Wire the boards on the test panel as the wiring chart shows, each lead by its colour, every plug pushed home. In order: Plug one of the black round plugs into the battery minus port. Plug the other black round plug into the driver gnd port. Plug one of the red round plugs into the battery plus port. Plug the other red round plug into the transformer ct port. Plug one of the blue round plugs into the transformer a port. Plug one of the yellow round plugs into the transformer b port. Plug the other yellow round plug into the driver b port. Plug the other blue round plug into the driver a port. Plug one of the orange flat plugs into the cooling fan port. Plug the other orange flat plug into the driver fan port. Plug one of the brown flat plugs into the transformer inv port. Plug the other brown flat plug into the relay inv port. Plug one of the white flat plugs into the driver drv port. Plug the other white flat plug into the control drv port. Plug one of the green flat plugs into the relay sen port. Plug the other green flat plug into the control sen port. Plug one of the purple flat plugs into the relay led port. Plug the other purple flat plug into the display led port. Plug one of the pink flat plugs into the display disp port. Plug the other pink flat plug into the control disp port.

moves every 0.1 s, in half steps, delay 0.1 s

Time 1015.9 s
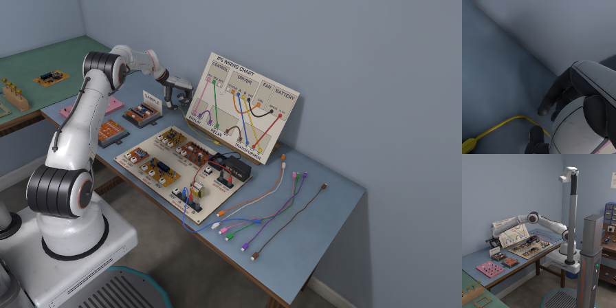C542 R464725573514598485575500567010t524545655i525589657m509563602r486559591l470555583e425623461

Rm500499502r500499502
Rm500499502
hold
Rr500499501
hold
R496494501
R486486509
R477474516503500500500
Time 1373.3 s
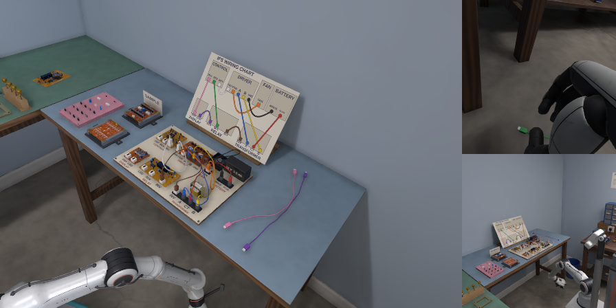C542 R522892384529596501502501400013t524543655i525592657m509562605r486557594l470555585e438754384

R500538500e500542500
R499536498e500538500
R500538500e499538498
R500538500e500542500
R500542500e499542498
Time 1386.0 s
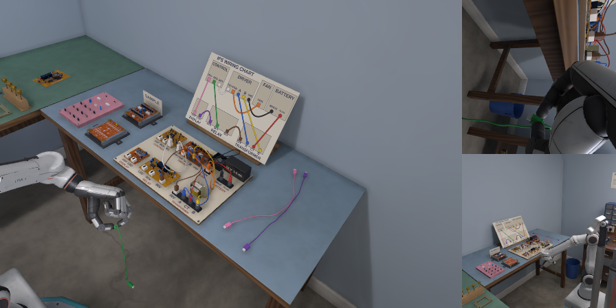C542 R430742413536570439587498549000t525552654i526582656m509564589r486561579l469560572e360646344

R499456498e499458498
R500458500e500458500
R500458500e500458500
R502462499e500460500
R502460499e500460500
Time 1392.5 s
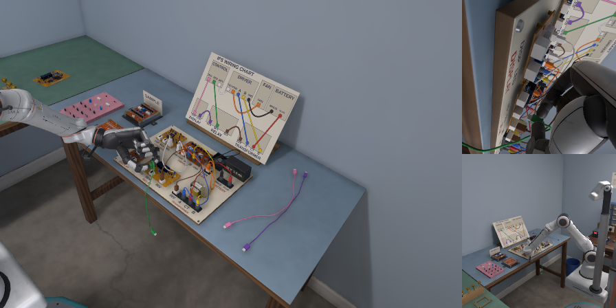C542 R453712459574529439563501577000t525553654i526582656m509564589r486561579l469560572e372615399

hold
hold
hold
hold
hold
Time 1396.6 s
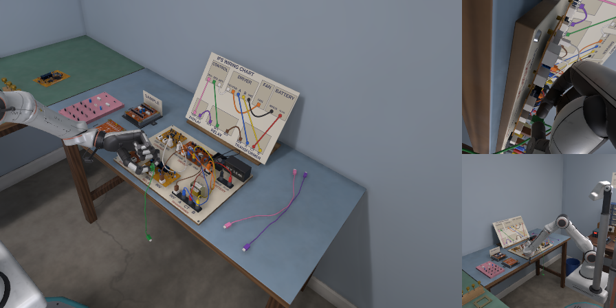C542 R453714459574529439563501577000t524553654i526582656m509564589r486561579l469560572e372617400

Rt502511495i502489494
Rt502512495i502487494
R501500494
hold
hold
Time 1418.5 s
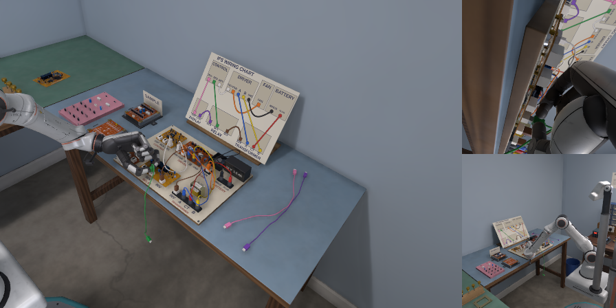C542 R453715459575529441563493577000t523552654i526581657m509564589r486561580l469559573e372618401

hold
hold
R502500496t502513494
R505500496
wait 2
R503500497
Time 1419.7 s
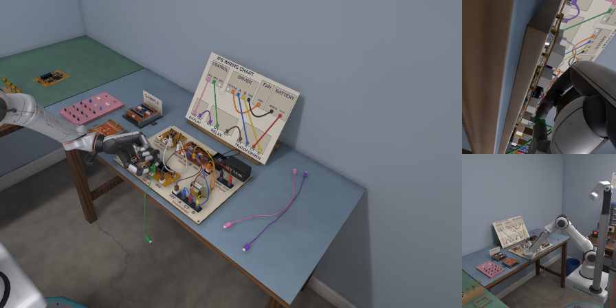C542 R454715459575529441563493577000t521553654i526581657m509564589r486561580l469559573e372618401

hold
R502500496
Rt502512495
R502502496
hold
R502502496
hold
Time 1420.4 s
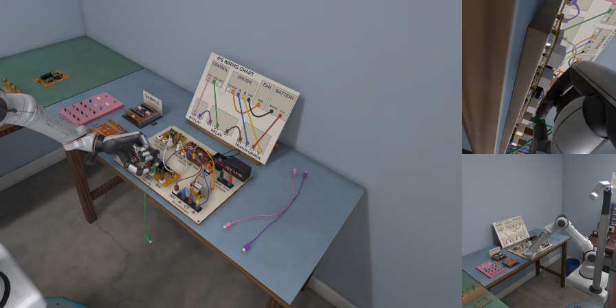C542 R454716459575529441563493577000t520553654i526581657m509564589r486561580l469559573e372618402

R502502496
hold
Rt502511495
hold
hold
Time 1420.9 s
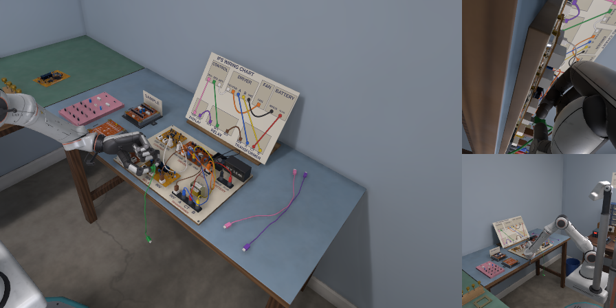C542 R454716459575529441563493577000t520553654i526581657m509564589r486561580l469559573e372618402

hold
hold
hold
hold
Rt501511496i503486492
hold
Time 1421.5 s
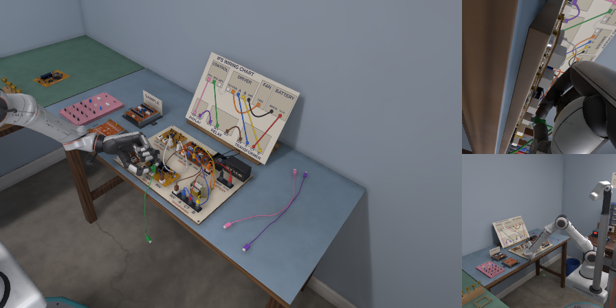C542 R454716459575529441563493577000t520553654i526581657m509564589r486561580l469559573e372618402

hold
hold
R499500496
hold
hold
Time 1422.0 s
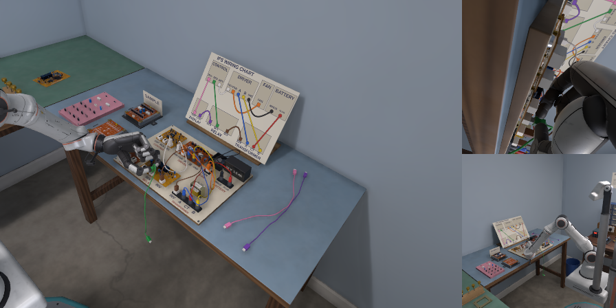C542 R454716459575529441563493577000t519553654i527581657m509564589r486561580l469559573e372618402

R499502498
hold
hold
hold
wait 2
R499498496
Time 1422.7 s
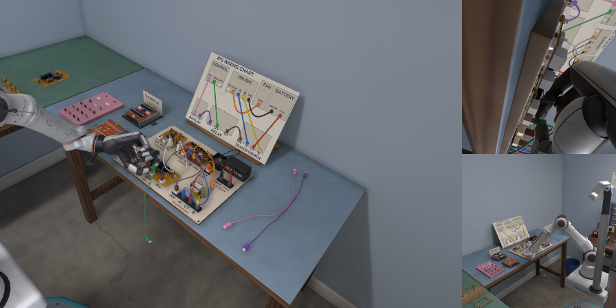C542 R454716459575529441563493577000t518553654i527580657m509564589r486561580l469559573e372618402

R499496496
R500494497498500501500
R500490497497498503500t504509496i502489493
R502486499495498504500t505506498i501493496l500500499
R502482499494500505500t505504499i500495497
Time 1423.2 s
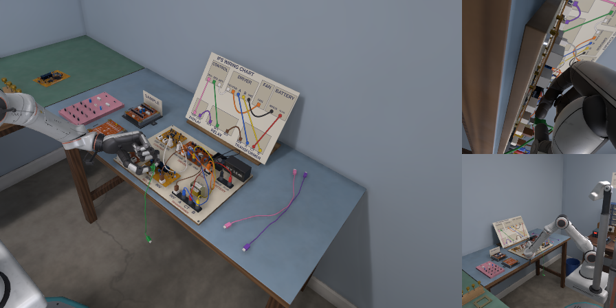C542 R454715459575529441563496578000t519552654i528580656m509564589r486561580l469559572e372617401

R502478499494502505500
R502476499495500507500l501500500
Rt502506498
Rt502507497i501494496
R499498498t501506498i500494497
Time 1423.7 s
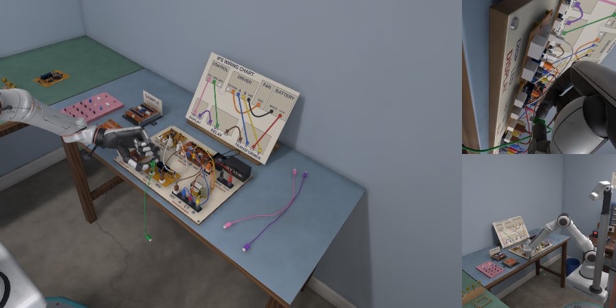C542 R454711459574530440563501578000t521552655i526581656m509564589r486561579l469559572e372615398

hold
Ri501494497
hold
hold
R487484490503502503500
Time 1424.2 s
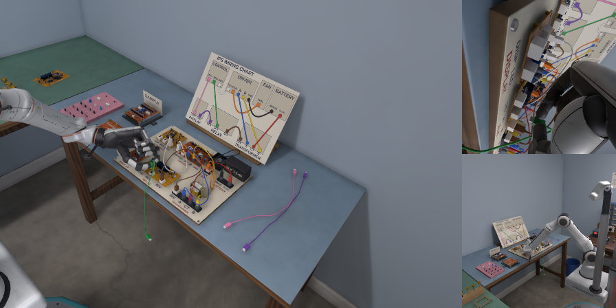C542 R454711459574530440563501578000t521552655i526581656m509564589r486561579l469560572e372615398

R470470483507504505500
R454460481509504505500t502507497
R442456483511506507500
R433456487512508508500t502508497i501492496
R427464495512508511500t502509496i502491495
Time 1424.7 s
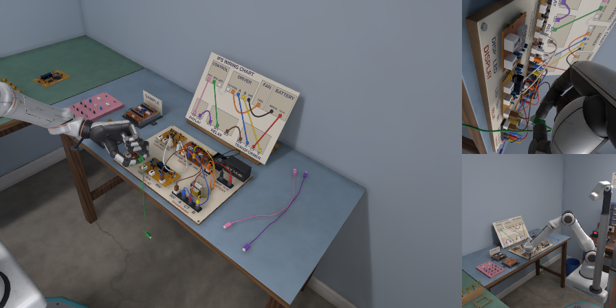C542 R442703456571538440565498576000t521552655i526581656m509564589r486561579l469559572e367609391

R425474507512508511500t502510495i502489494
R426480517513508510500t502512494i502488493
R425486525513508510500t502513494i502487493
R428492532510506510500t503513494
R436498542510506510500
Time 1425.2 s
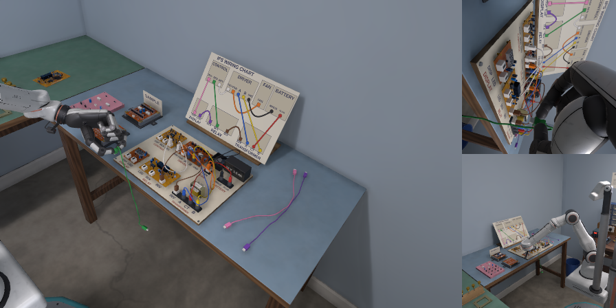C542 R420698461563552442570495571000t519553654i526581657m509564589r486561579l469560572e360606386

R441500551512508511500i503487492
R450504559513508510500
R462506564513506510500
R482510569514506511500
R497512572519508513500
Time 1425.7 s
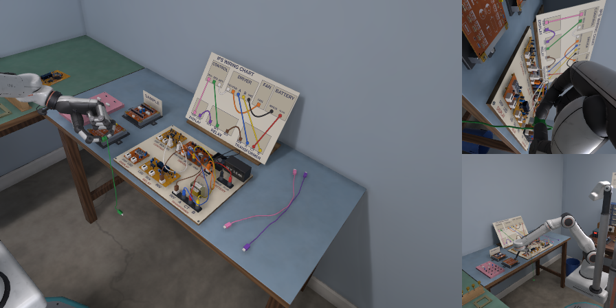C542 R408699476555562444574494567000t520553654i527581656m509564589r486561579l469559572e357610394

R516514567524510517500
R529512561529512520500
R540512555530512522500
R546514553530512522500t502512495
R547514552532512520500
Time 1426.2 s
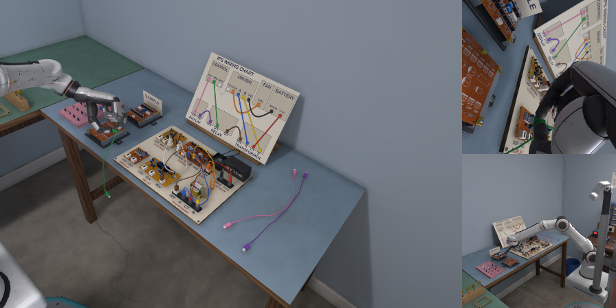C542 R413705495537581455582494556000t520553654i527581656m509564589r486561579l469559572e361618403

R547514552532514520500
R550514552532512520500
R550518549531512519500
R552522551528512519500
R553526552525510515500
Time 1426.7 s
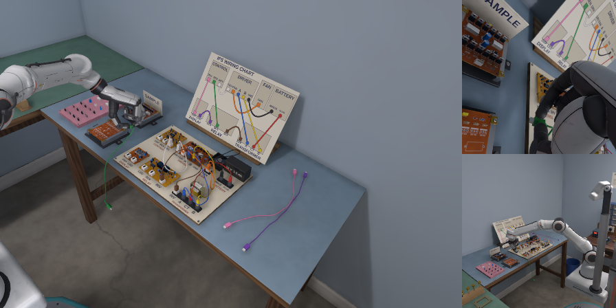C542 R424711511516596475590497544000t520553654i527581656m509564589r486561579l469559572e370623407

R553532552524508514500
R549536548523508512500
R537538537518506509500
R527540527
R518534516506500501500
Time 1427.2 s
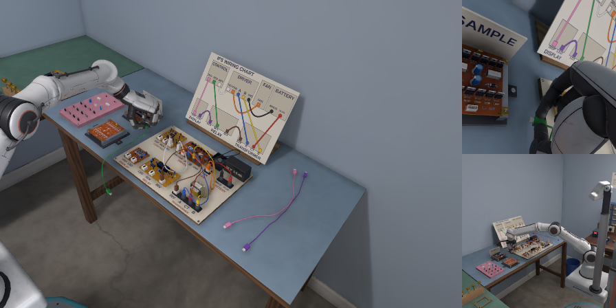C542 R435720524503600491593501537000t520553654i527581656m509564589r486561579l469559572e379634414

R511528507
R506512501
Rt502508497i501491495
Rt503505498i500495497
hold
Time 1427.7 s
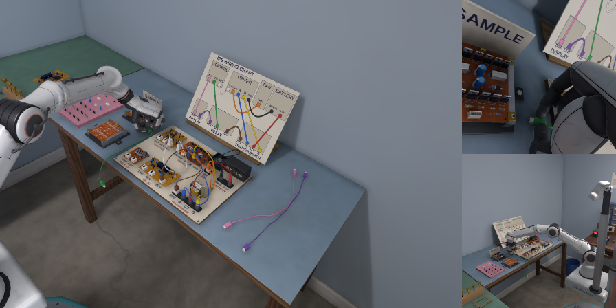C542 R437726526503600492593500537000t519553654i526581656m509564589r486561579l469559572e380639416

hold
Ri501494497
hold
hold
hold
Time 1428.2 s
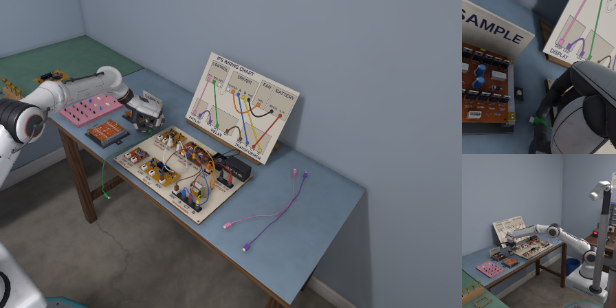C542 R437726526503600492593500537000t521552654i526581656m509564589r486561579l469559572e380638416

hold
hold
hold
hold
hold
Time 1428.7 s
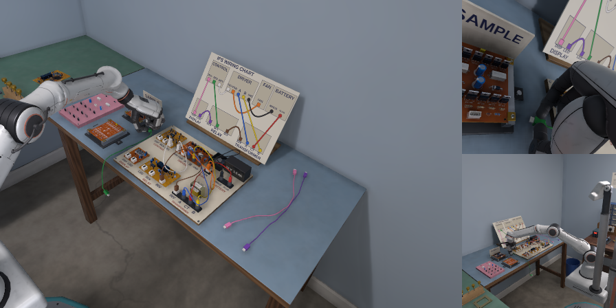C542 R437726526503600492593500537000t521552654i526581656m509564589r486561579l469559572e380638416

hold
hold
hold
hold
hold
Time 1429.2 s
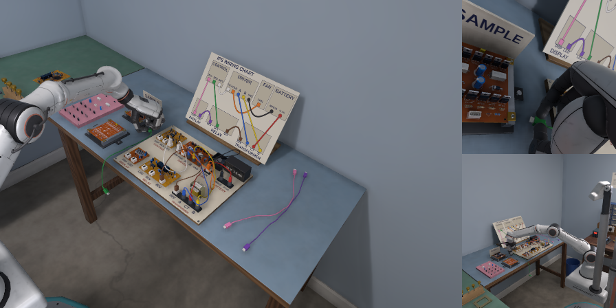C542 R437726526503600492593500537000t521552654i526581656m509564589r486561579l469559572e380638416

hold
hold
hold
hold
hold
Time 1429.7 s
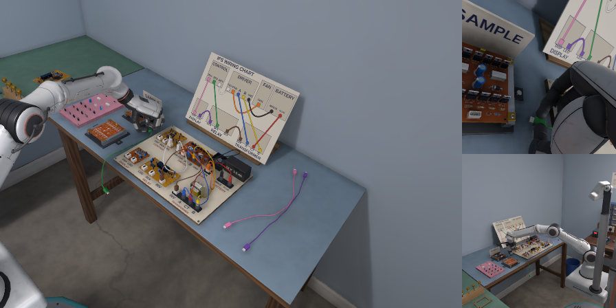C542 R437726526503600492593500537000t521552654i526581656m509564589r486561579l469559572e380638416

hold
hold
hold
R509480505508504501500
R521464514515508503500
R538464521521510504500i501493497
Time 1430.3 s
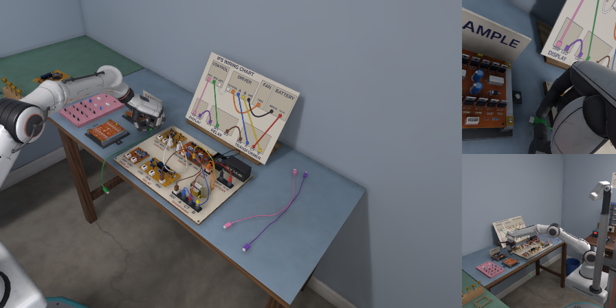C542 R438723528503600496594499535000t521552654i526581656m509564589r486561579l469559572e381638416

R550480526523512502500i501494497
R560490529525512503500
R561494528524510504500
R556502521518508503500t503508497i502492496
R548510518510506500500t502509496i502491495
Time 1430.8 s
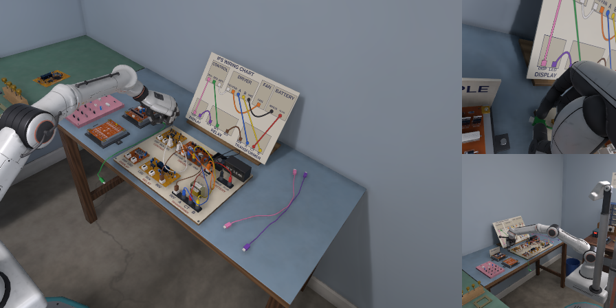C542 R453719536500599516597496525000t521552654i526581656m509564589r486561579l469559572e387642416

R536514512506502498500t502510495i502489494
R528514506t502509496i501491495
R516506500t502507497i501492496
R504500499t502505498i501494497
hold
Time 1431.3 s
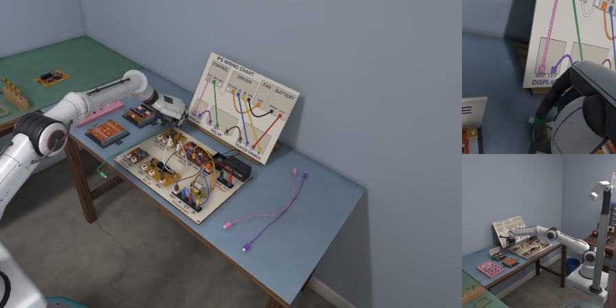C542 R460723539500598519597495524000t520552654i526581656m509564589r486561579l469559572e391650419

hold
Rt502506498
R500498497t502505498i501495497
R500502497t503504499i501496498
R500504497t503503499i501497498m500500501r500499501l501500501
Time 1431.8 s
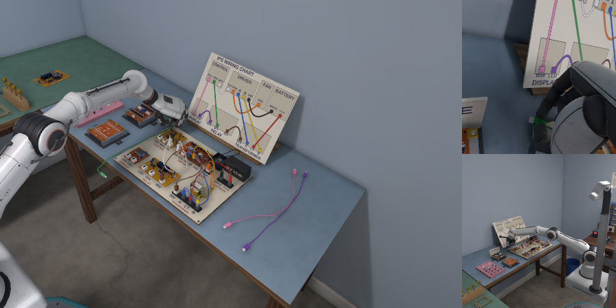C542 R460723539501598519597495523000t521552654i526581656m509564589r486561579l469559572e391650419

R500506497i500498499m500499503r500499502l501499502
R500504497t502502499m500499504r500499503l501499503
R500506497m500499505r500499503l501499503
R500506497t501503499r500499503l501499503
R499508496
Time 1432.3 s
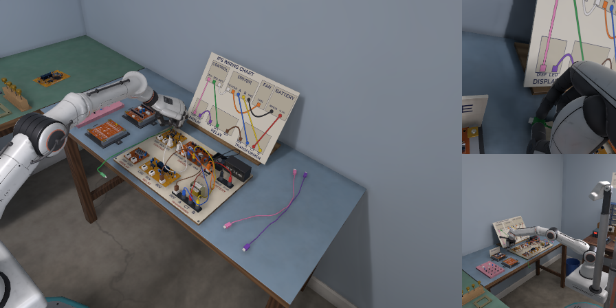C542 R460724539501598519597495524000t523551654i526581656m509563594r486560583l469558575e391650419

R501508494
Rr500500499
Rm500500499l500500499
hold
hold
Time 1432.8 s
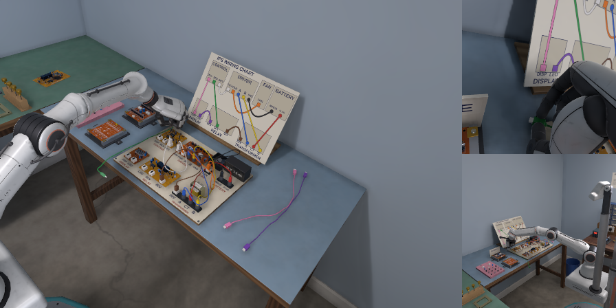C542 R460724539501598519597495524000t523551654i526581656m509563594r486559584l469557576e391650419

hold
Ri500498500m500500501l501500501
Rt500502499m500500502r500500501
R501508494i500499500m500500503r500499502l501500502
R501510494
Rm500500502r499499502l500499502
R498508494m500500502
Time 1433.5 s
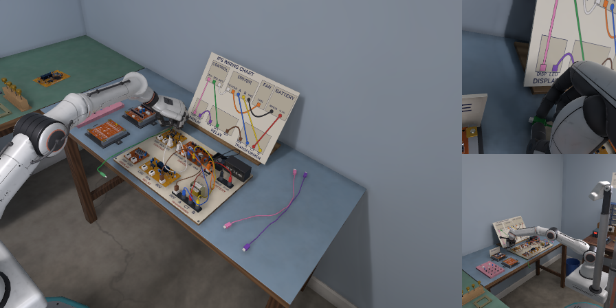C542 R460724539501598519597495524000t523552654i526582656m509562596r486559586l470557578e391650419

Rr500500502
Rl501500501
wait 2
R499500496
R499494496
R498496491
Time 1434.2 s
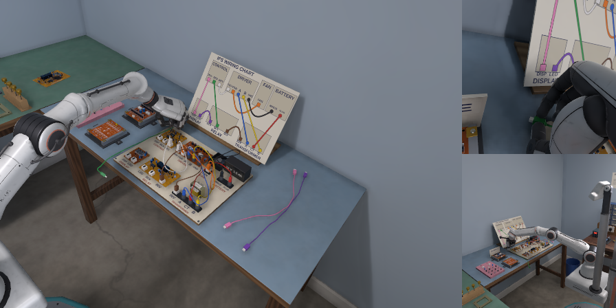C542 R460724539501598519597495524000t523552654i526582656m509562598r486558588l470556579e391650419

R496496488m499500501
R497502490
R498506494
R499510496m500500501
R499510496
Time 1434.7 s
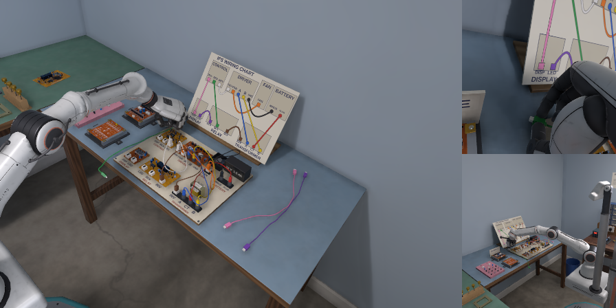C542 R460725538501598519597495523000t523552654i526582657m509562599r486558588l470556579e391648418

hold
hold
hold
R503506497498500507500
R503508497497500513500
R503508497498500510500
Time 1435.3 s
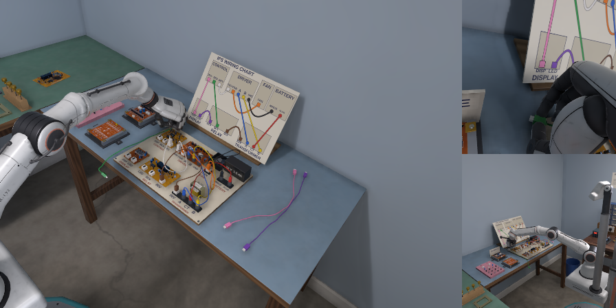C542 R460725538496598518597499523000t523552653i526582656m509562599r486558588l470556579e392650418

hold
hold
hold
R500504497t500503500i500497499m500500501r500499501l500500501
Rt501507498i501493497m500500499r499500500l501500500
Rt501511496i502489495m500501497r500501497l500501498
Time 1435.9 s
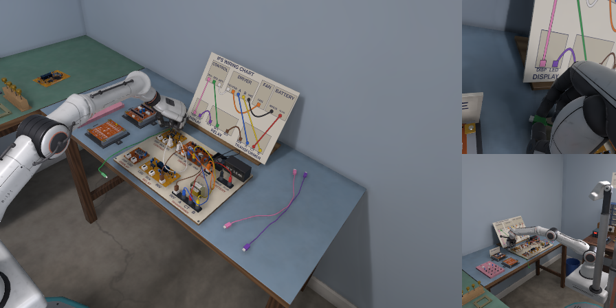C542 R460725538495598518597501524000t523552653i526582656m509562599r486558588l470556580e393651419

R500502497t502513495i503487494m500500496r500501496l501501497
R500496497t501513495m500500496r500501496l501501497
R500488497m500500496r500501496l501501497
R500480497i501488494m500500496r500501496l500501497
R500476497t501509497i500492496m500501496r499501496l500501497
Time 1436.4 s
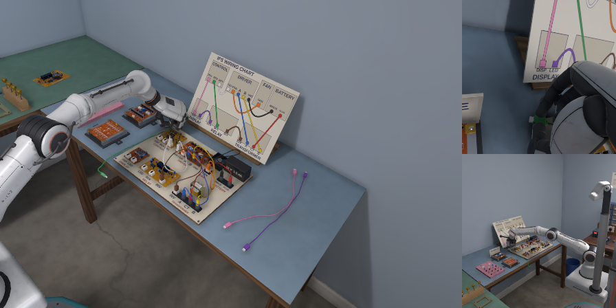C542 R459724538495598517597501523000t522553654i527580656m509562593r486559583l470558575e392652419

R500484497t501505498i500495498m500501497r499501497l500501497
Rm500502498r499502498l500501498
hold
hold
R498476494
